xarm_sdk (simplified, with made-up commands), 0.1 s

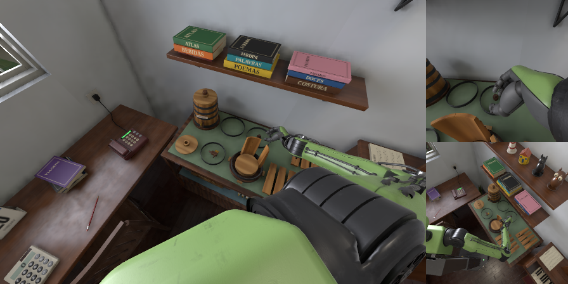R 410 -486 985, 50 32 -81, 55 -84 1, 28, tips 16 26 124, 24 68 125, 6 69 125, -10 41 65. Base. Camera 114 -29 1635, 50 -22 -84, -41 -91 0
arm.set_servo_cartesian([410.0, -486.0, 984.5, 179.6, -36.3, 33.3])
arm.set_gripper_position(244)
arm.move_thumb(15.6, 25.8, 123.6)
arm.move_index(23.6, 67.8, 124.9)
arm.move_middle(6.2, 68.9, 124.6)
arm.move_ring(-10.2, 40.5, 65.2)
base.move(0.0, 0.0, 0.0)

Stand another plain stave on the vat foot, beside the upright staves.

arm.set_servo_cartesian([409.9, -488.9, 986.0, 179.2, -34.1, 24.5])
arm.set_gripper_position(210)
arm.move_thumb(15.6, 31.8, 122.6)
arm.move_index(23.6, 64.8, 123.9)
arm.move_middle(6.2, 65.9, 123.6)
arm.move_ring(-10.3, 40.5, 64.2)
